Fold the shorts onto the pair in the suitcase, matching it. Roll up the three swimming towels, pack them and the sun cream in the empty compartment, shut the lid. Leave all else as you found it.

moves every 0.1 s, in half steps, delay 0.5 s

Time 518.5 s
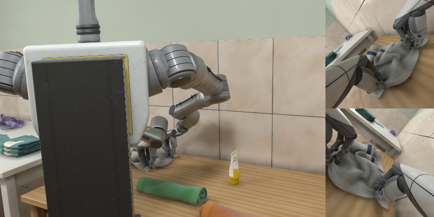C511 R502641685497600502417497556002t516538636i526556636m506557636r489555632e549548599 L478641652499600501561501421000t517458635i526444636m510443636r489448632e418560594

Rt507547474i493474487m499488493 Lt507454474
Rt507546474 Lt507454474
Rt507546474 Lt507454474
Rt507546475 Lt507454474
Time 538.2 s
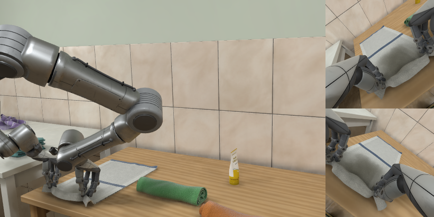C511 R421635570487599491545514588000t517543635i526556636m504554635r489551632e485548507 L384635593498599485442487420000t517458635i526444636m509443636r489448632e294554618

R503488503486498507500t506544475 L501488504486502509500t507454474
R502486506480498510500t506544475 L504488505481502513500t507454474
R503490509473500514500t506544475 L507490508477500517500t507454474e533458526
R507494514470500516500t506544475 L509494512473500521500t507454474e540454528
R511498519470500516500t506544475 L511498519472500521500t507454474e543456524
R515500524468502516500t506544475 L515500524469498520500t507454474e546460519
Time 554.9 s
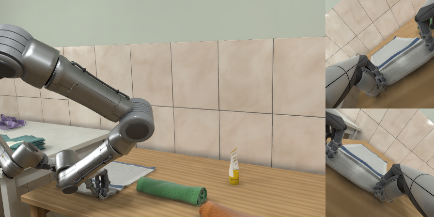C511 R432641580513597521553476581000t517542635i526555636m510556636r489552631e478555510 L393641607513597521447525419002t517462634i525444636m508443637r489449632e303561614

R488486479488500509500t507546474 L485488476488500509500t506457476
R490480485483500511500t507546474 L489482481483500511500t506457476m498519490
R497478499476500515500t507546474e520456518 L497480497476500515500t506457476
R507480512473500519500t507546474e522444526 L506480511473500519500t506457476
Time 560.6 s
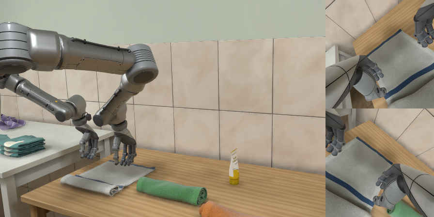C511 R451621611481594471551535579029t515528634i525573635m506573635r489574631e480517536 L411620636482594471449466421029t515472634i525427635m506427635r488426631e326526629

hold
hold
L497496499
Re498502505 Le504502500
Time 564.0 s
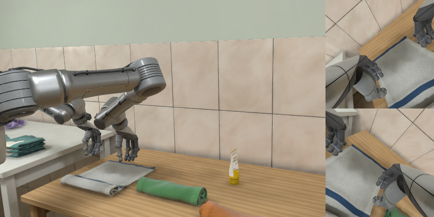C511 R455619617488598482552522582031t515527634i525574635m506574635r489575631e486527531 L415619643488597481447478418031t515473634i525425635m506426635r488425631e321537634

R527518545511498494500e479532523 L529516543510502492500e534524487
R523522538511496494500 L525524538511504494500
R520524535509496495500 L522524537509502495500
R519526534509498495500 L520526531508502493500
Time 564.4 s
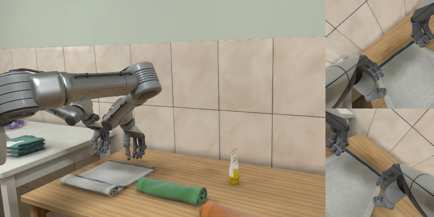C511 R462622630492599486551516584031t515527634i525574635m506574635r489575631e482530536 L424622655491599486445484418031t515473634i525426635m506426635r488425631e327540632

R517528528509498497500 L517528528508502493500
R515530524509496497500 L514532525509502495500
R514532520507498495500 L512532521507502497500
R507536514 L507536514
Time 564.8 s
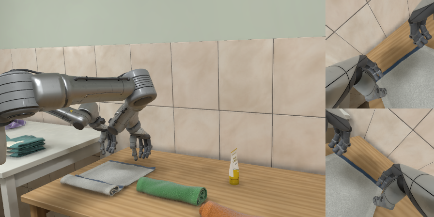C511 R468626640496600492549509586031t515527634i525574635m506574635r489575631e478536541 L430626665494600493442491419031t515473634i525426635m506426635r488425631e333544630

R505538509 L505536509501500497500
R502530506502500499500 L504530505
R501522502 L501522504
R500510500 L500510500502500499500
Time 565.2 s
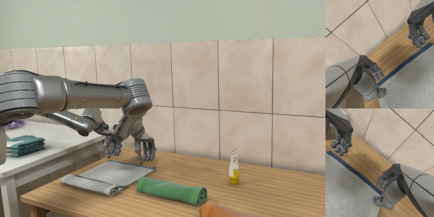C511 R473633647499600497548503588031t515527634i525574635m506574635r489575631e474544544 L434633672498600498441497419031t515473634i525426635m506426635r488425631e338551627

hold
Ri500501500
hold
Rt500502500i500499500m500499500r500498500 Lt500498500i500502500m500502500r500501500
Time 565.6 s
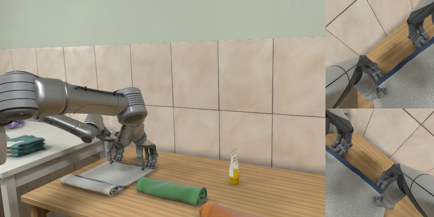C511 R474640650499600498548502588031t515527634i525574635m506574635r489575631e469551546 L436640674499600498441498420031t515473634i525426635m506426635r488425631e342557624

Rt501505500i500496500m500496500r500495500 Lt501495500i500505500m500505500r500505500
Lm500505500
Rt501505500i500496500m500496500r500495500 Lt501495500i500505500m500505500r500505500
Rt501505500i500496500m500496500r500495500 Lt501495500i500505500m500505500r500505500
Rt501505500i500496500m500496500r500495500 Lt501495500i500505500m500505500r500505500
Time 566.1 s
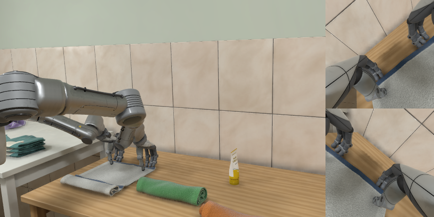C511 R474641650499600499548502588032t515526634i525574635m506574635r489575631e469552547 L436641675499600499441499420032t515474634i525426635m506426635r488425631e343558623

Rt501505500i500495500m500496500r500495500 Lt501495500i500505500m500505500r500505500
Rt501506500i500495500m500496500r500495500 Lt501494500i500506500m500505500r500505500
Rt501506500i500495500m500496500r500495500 Lt501494500i500506500m500505500r500505500
Rt501507499i500495500m500496500r500495500 Lt501494500i500506500m500506500r500505500
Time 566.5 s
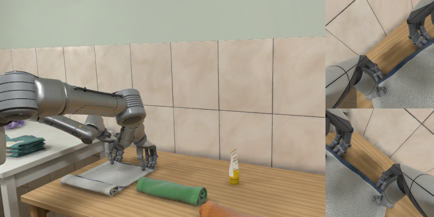C511 R474641650499600499548502588024t515529634i525570635m506570635r489570631e469552547 L436641675499600499441499420023t515470634i525431635m506431635r488430631e343558623

Rt501507499i500495500m500496500r500495500 Lt501493500i499506500m500506500r500505500
Rt501507499i500495500m500496500r500495500 Lt501493499i499507499m500506499r500505500
Ri500495500m500495500r500494500 Lt501492499i500507498m500506499r500505500
Rt501506500i500494500m500495500r500494500 L497502497t501494499i500504499m500502499r500506500
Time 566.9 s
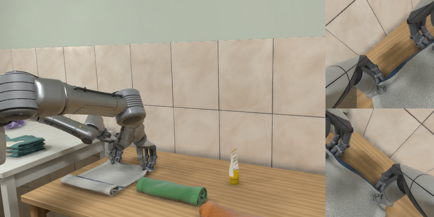C511 R474641650499600499548502588014t516534635i525564635m506565635r489563631e468552547 L436641675499600499441499420011t516465635i525438636m506438636r488437631e343558623

R499502496t500501500i499493499m500495500 Lt503478493i497511496m499506497
Ri499493498m500494499 Lt505463483i494520491m499512493
Ri499497499m500493499 Lt507453474i493526487m499515492
Rt502515496i498493497m500497498 Lt507453474
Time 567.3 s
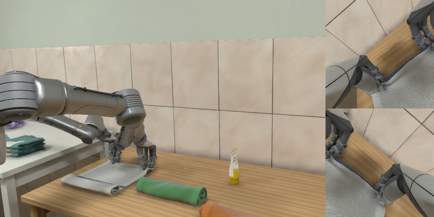C511 R474641650499600499548502588005t517538635i525559636m506560635r489557632e468552547 L436641675499600499441499420003t516462636i525443636m507443636r488443631e343558623

Rt504531488i496484493m499493495 Lt507454474
Rt506544478i493476488m499489492 Lt507454474m498514492
Rt507546475i491475487m499486492 Lt507454474
Rt506545475i490477488 Lt507454474
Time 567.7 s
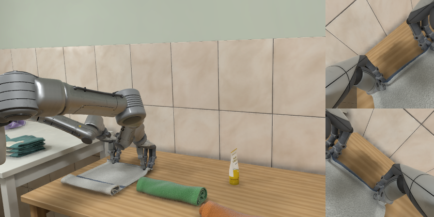C511 R474641650499600499548501588003t516537636i526556636m507556636r489552632e469552547 L436641675499600499441499420000t517461635i526445636m507444636r488448631e343558623

Rt506544476i491475488m496487493 Lt507454474i492526486
Rt506544476i491474487 Lt507454474
Rt506545475i492473486 Lt507454475
Rt507546475m496486493 Lt507454475i492526487
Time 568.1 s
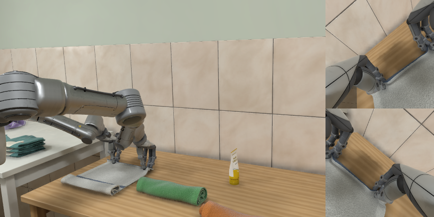C511 R474641650499600499548501588000t517540635i528555636m508556636r489552632e469552547 L436641675499600499441499420000t517460635i526445636m509445636r488448631e343558623

Rt507546475 Lt507454475
Rt506545475 Lt507454475
Rt506545475 Lt507454474m496515492
Rt506545475 Lt507454474i492526486
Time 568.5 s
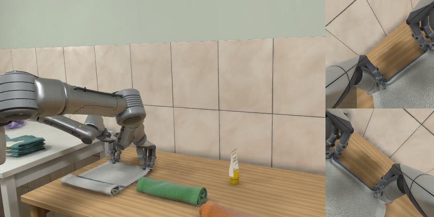C511 R474641650499600499548501588000t517540635i526555636m509556636r489552632e469552547 L436641675499600499441499420000t517459635i527445636m509445636r488448631e343558623

Rt506545475 Lt507454474
Rt506545475 Lt507454474
Rt506545475 Lt507454474
Rt506545475 Lt507454474
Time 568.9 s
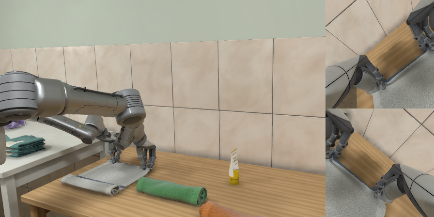C511 R474641650499600499548501588000t517541635i526556636m504555635r489552632e469552547 L436641675499600499441499420000t517460635i526445636m509445636r488448631e343558623

Rt506545475 Lt507454474
Rt506545475 Lt507454474
Rt506545475 Lt507454474
R500500496t506545475 Lt507454474
R500492494501500502500t506545475e501492502 L494492496497500499500t507454474
R498478490502500506500t506545475m501487493 L491478493497500497500t507454474e489482511
R494460485503500507500t506545475 L489460487493500494500t507454474
R492446478503502509500t506545475 L485446482493500492500t507454474
R487434471499502509500t506545475 L480434475492502496500t507454474
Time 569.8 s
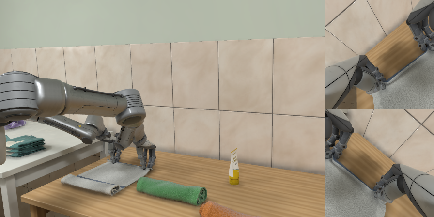C511 R474641650499600499548501588000t517541635i526556636m504555635r489552632e469552547 L436641675499600499441499420000t517459635i526445636m507445636r488448631e343558623

R482424468494500507500t506545475 L477426468493502503500t507454474
R478420463493498505500t506545475e522432483 L478420463493500505500t507454474e475440520
R476422460493498503500t506545475e522430483 L475422460493500505500t507454474e474438516
R475424456493500503500t506545475e519436482 L474424458494502507500t507454474
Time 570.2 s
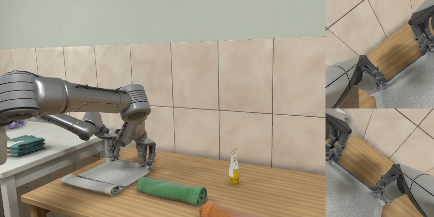C511 R473636648495600501548502588000t517541635i526557636m504555635r489552632e472548544 L435636673502600495441498420000t517459635i526445636m507445636r488448631e339554626

R473428455491500505500t506545475 L473428457494502507500t507454474
R472436453491500505500t506545475 L470436454491500505500t507454474
R470442449491498503500t506545475 L469442450491500505500t507454474
R469446445489498504500t506545475 L468444448490502508500t507454474
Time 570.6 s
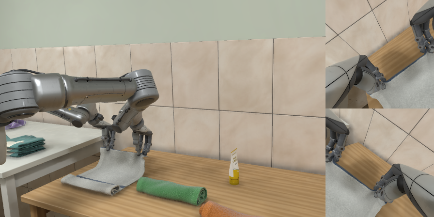C511 R469620641491600498547506588000t517541635i526557636m504555635r489552632e480536539 L431620666502600491440494420000t517459635i526445636m507445636r488448631e331544631

R466448442488500507500t506545475i492472486e506450481 L464450443489502511500t507454474
R462452439486500507500t506545475 L462450439489500511500t507454474
R460452434486498507500t506545475 L459452436486500509500t507454474e483460500
R460456432486498507500t506545475 L458456432486502509500t507454474e480458499
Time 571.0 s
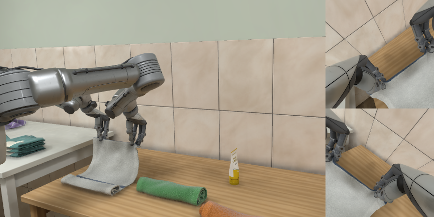C511 R463606632488599493547512587000t517541635i526557636m504555635r489552632e485523533 L425606656499599486440488421000t517459635i526445636m507445636r488448631e323532634

R457460431486498507500t506545475 L457462431489502511500t507454475e482464498
R456470429486498507500t506545475 L456468429489502511500t507454475e482472498
R456476429486498507500t506545475 L456476429487502511500t507454475e482476498
R459486430484498508500t506545475 L455486431485502512500t507454475e489484498
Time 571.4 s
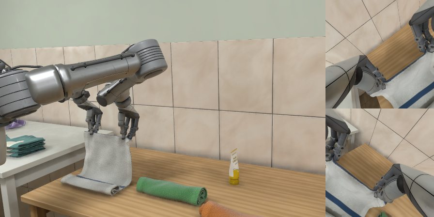C511 R455595619484598485546521586000t517541635i526557637m504555635r489552632e487513527 L417595644493598479441479422000t517459635i526445636m507445636r488448631e317524634

R457496431482498509500t506545475 L458496432483502513500t507454475e491490499
R456506429480498510500t506545475 L457506431483502513500t507454475e496498500
R456516427478498510500t506545475 L456516429481502513500t507454475e494500500
R456524427479498512500t506545475 L454524428482502515500t507454475
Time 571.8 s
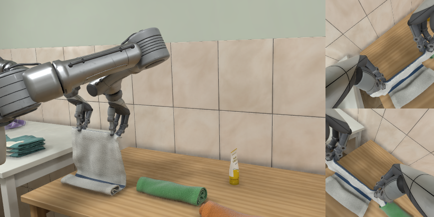C511 R446588604479595476544531584000t517541635i526557637m504554635r489552632e489505521 L408588628486595471442469425000t517459635i526445636m507445636r488448631e312516634

R456528429479498512500t506545475 L454528428482502515500t507454475
R459534430478498510500t506545475 L457534431481502513500t507454475
R460538434480498510500t506545475 L459538434481502513500t507454475
R462542439482498509500t506545475e500522513 L461542440481502513500t507454475
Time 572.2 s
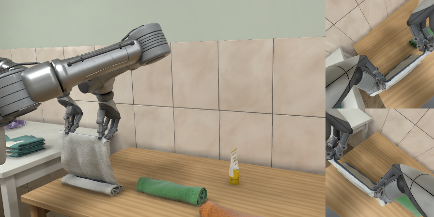C511 R437588589473590464541544580000t517541635i526557637m504554635r489552632e490502517 L399588613478590461444456430000t517459635i526445636m507445636r488448631e309513634

R466546444482498509500t506545475 L465546447485500512500t507454475
R471556451486498507500t506545475 L469556452489500511500t507454474
R473566457491500505500t506545475 L471566455492502507500t507454474
R477574462493500505500t506545475 L475572462493502505500t507454475
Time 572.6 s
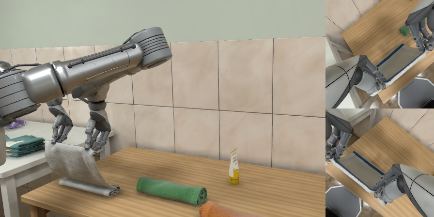C511 R427595573467581451536558573000t517541635i526557637m504554635r489552632e491504516 L389595598470581450448442437000t517459635i526445636m507445636r488448631e308516634

R480578465t506545475 L480578469t507454475
R485580471504500499500t506545475 L484582474503500497500t507454474
R489578476511500494500t506545475 L484578480510498492500t507454474e498560494
R492568484512500493500t506545475e498560501 L489568487512498491500t507454474
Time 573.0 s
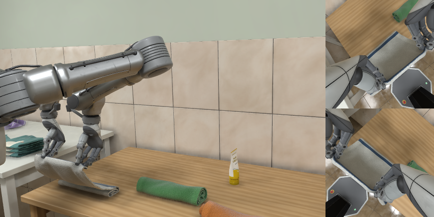C511 R420606562463573442531568566000t517541635i526557637m504554635r489552632e491511519 L382606586463573442453432444000t517459635i526445636m507445636r488448631e309523635

R497556493511500494500t506545475 L494556496509500495500t507454475
R503542503t506545475 L500542504t507454475
R505530507t506545475 L503528509t507454475
R504514505t506545475 L502514506t507454475
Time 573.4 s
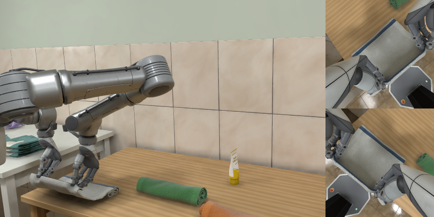C511 R417623556463573442531568566000t517541635i526557637m504554635r489552632e492525521 L379623580463573442453432444000t517459635i526445636m506445636r488448631e310537635

R503502501t506545475 Lt507454475
Rt506545475 Lt507454474
Rt506545475 Lt507454474
Rt506544476m501488493 Lt506455475i492526487m499514492
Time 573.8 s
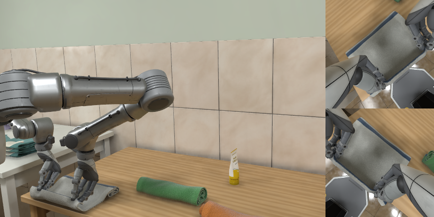C511 R416635556465577446533564570000t517541635i526557637m504554635r489552632e492536521 L379634580465576446451436441000t517459635i526445636m507445636r488448631e310546633

R502498499t502527488i496487494m501501498r500511502 L499498503t503472487i496511495m500501497r500489502
R503496501t497492499i501519502m502520501r500527503 L500496504t497507498i500481502m501482500r500472503
R503496501t494465500i500538500m501539501r500538501 L501496504t494534499i499461500m502462501r500461501
R501496502t493458499i501539498m500534500r500534498 L501496502t493542499i501460499m500465500r500465498
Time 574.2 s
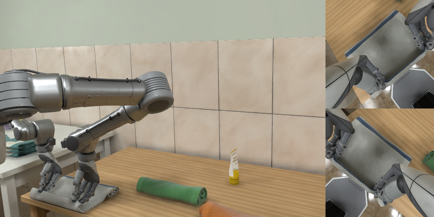C511 R417636556465577447533563570000t517541635i526557637m504554635r489552632e491537521 L379636581466577446451436441000t517459635i526445636m507445636r488448631e310547633

R501496504t495468499i498525497m500519499 L501496502t495532499i498474497m500479499
R501494504t498489499m500511499r500510498 L501494502t498512499m500489499
R504490505502500499500t500499500i498506499m500509500r500506499 L504490505501500497500t500501500i498495499m500493500r500496499
R505486507504502499500i499505499m500508499r500505499 L505484507503500497500m500493499r500497499
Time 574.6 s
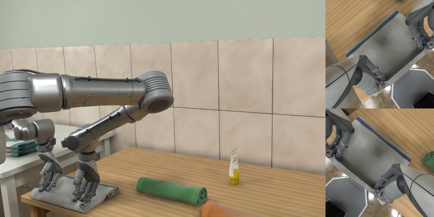C511 R417636557465577447533564570001t517543634i526560637m506561635r489563634e491537521 L379635581466577446451436441001t517457634i526441637m506440635r488437633e310547633

R506478511506502498500i499502500m500505499r500502500 L506476511505500496500i500499500m500497499r500499500
R508470516507500495500i500499500m500499500r500499500 L510470515507500495500i501501500m500501500
R512468521511500494500 L514468520511498494500r500501500
R516468526514500491500 L516470526515498490500
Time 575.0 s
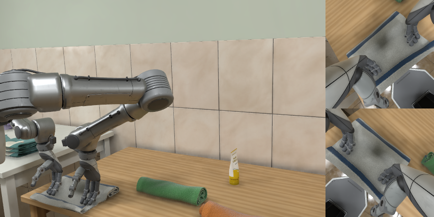C511 R418635557465577447533563570075t511503634i525596636m507593635r489596632e491536521 L379634582466577446451436441076t511497634i525404635m507406635r488403632e310546633

R517472530517500489500m500499500 L517472530519500489500
R518474532520500486500m500499500e502488499 L518474532521502488500
R518478532520500486500e501490502 L521478533520500486500
R521482533520500486500e502498499 L521482533520500486500
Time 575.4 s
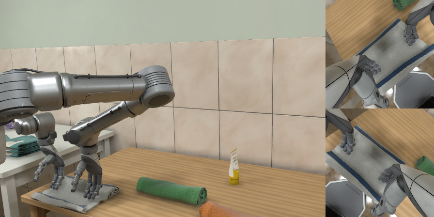C511 R420630560466580450535560572079t511504634i524599635m507601635r489600631e492533520 L381630585468580449449440439079t511496634i524402635m507401635r488401631e309543634

R519486534522500485500e500506500 L518486532521500488500
R518490532520500486500 L518490532521500488500
R517494530520500486500 L520496531522500485500
R519500529520500486500 L517500530522500485500
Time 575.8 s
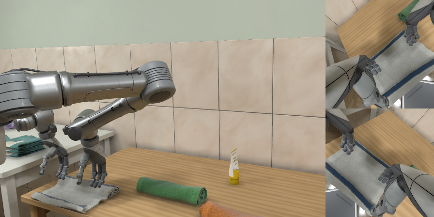C511 R425624569475589463540545580078t511504634i524598635m507598635r489598631e493529519 L386624593476589462444455430077t511496634i525402635m507402635r488402631e308540634

R517504530520498486500 L517502528521502488500e500512500
R517504528520498486500 L517504528521502488500e504514499
R515506524519500489500 L515506524519500489500
R511508519515500490500 L511508519515500490500
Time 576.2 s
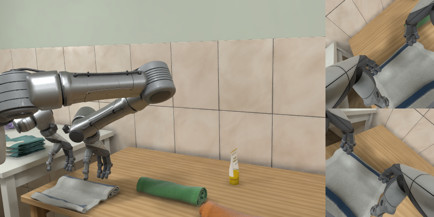C511 R430621577485596477544527586077t511504634i524598635m507598635r489598631e493529519 L391621602485596477440473424077t511496634i525402635m507402635r488402631e307540634

R507506514512500491500 L509506514512502491500
R505504509509500495500 L505504509509500495500
L501502504
R500500500
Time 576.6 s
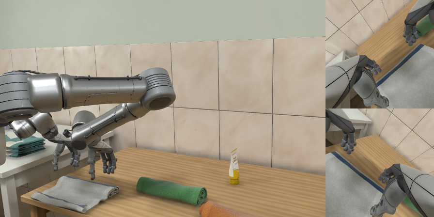C511 R434622584495600492545509589077t511504634i524598635m507598635r489598631e493534519 L396622609495600492438491422077t511496634i525402635m507402635r488402631e307543634

hold
hold
R497508497500498500500e499502503 L497508497
R497520497e497512503 L495520498
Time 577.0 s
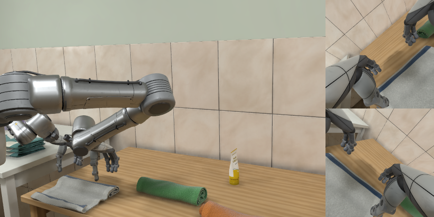C511 R436624588500600500545500589077t511504634i524598635m507598635r489598631e493539519 L398624612500600500438500422077t511496634i525402635m507402635r488402631e307547633

R496532500e492526507 L494534496
R497542499502498499500e493530505 L496542495500498500500
R499546498 L497546499
R500544500500500500500 L497544499
R500536500 L500536500
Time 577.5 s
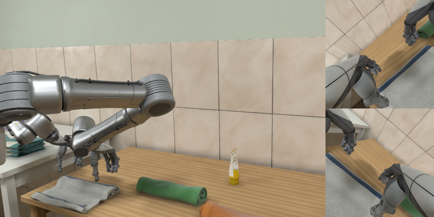C511 R436625588500600500545500589077t511504634i524598635m507598635r489598631e492539519 L398625612500600500438500422077t511496634i525402635m507402635r488402631e307548633

R500524500 L500526500e505514496
R500512500
hold
hold
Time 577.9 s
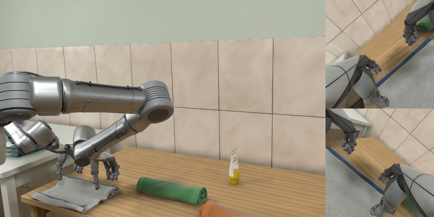C511 R436634588500600500544499590077t511504634i524598635m507598635r489598631e491545520 L397634612499600500439500421077t511496634i525402635m507402635r488402631e307554632

hold
Rt500502500i500495500m500496500r500496500 Lt500497500i500505500m500504500r500504500
Rt501504500i500493500m500495500r500495500 L499500498t501496500i500506500m500505500r500506500
Rm500495500r500495500 Lt501496500i500506500m500505500
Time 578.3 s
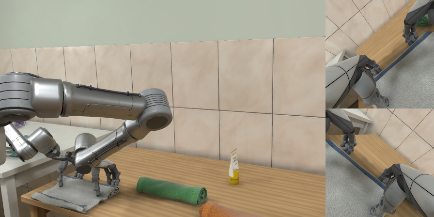C511 R436640588500600500544500590077t511504634i524598635m507598635r489598631e490550520 L397640612499600500438500421077t511496634i525402635m507402635r488402631e308558631

Rt501504500i500494500m500495500r500495500 Lt501496500i500506500m500505500r500505500
Rt501504500i500494500m500495500r500495500 Lt501496500i500506500m500505500r500505500
Rt501504500m500495500r500495500 Lt501496500i500505500m500505500r500505500
Rt501504500i500495500m500495500r500495500 Lt501496500i500505500m500505500r500505500
Rt501504500i500495500m500495500r500495500 Lt501495500i500505500m500505500r500505500
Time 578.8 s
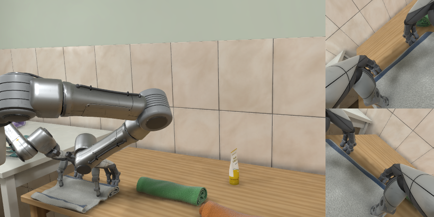C511 R436640588500600500544500590072t511506634i524594635m506595635r489595631e490550520 L397640612499600501439500421072t511494634i525406635m507405635r488405631e308558631

Rt501504500m500495500r500495500 Li500505500m500505500r500505500
Rt501504500i500496500m500495500r500495500 Lt501496500i500505500m500505500r500505500
Rt501504500i500496500m500495500r500495500 Lt501496500i500505500m500505500r500505500
Rt501504500i500496500m500495500r500495500 Lt501496500i500505500m500505500r500505500
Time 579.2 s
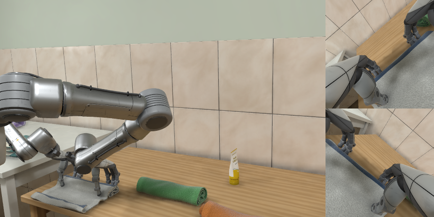C511 R436640588500600500544500590061t512511634i524587635m506589635r489589631e490550520 L397640612499600501439500421061t512489634i525413635m507411635r488411631e308558631

Rt501504500i500496500m500495500r500495500 Lt501496500i500504500m500505500r500505500
Rt501505500i500496500m500495500r500495500 Lt501496500i500505500m500505500r500505500
Ri500496500m500495500r500495500 Lt501496500i500505500m500505500r500504500
Rt501505500i500496500m500495500r500495500 Lt501495500i500505500m500506500r500504500
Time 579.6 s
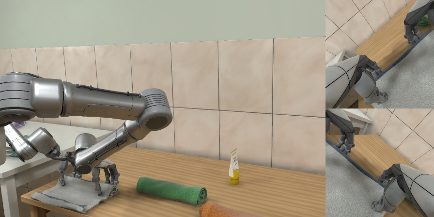C511 R436640588500600500544500590052t513515634i524583635m506583635r489584631e490550520 L397640612499600501439500421051t513484634i525418635m507417635r488417631e308558631

Rt501505500i500496500m500494500r500495500 Lt501495500i500505500m500506500r500504500
Rt501505500i500496500m500494499r500495500 Lt501495500i500505500m500506500r500504500
Rt501505500i500496500m500494499r500495500 Lt501495500i500506500m500506499r500504500
Rt501506500i500495500m500494500r500495500 Lt501494500i499506500m500506499r500504500
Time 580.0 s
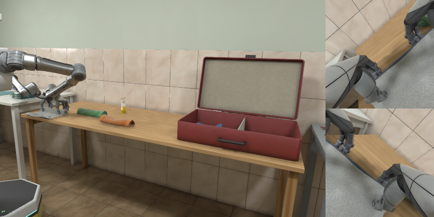C513 R287627744500600500534500594043t513519634i524578635m506577635r489578631e348537681 L246627764499600500447500415042t513481634i525423635m507423635r488423631e155545773

Rt501506500i500495500m500495500r500495500 Lt501494500i499507500m500506500r500504500
Rt501507500i500495500m500494500r500495500 Lt501493500i499507500m500505500r500505500
Rt501507500i500494500m500493499r500495500 Lt501493500i500508499m500506500r500505500
Rt501508499i500494499m500493499r500494500 Lt501492500i500509499m500507499r500505500
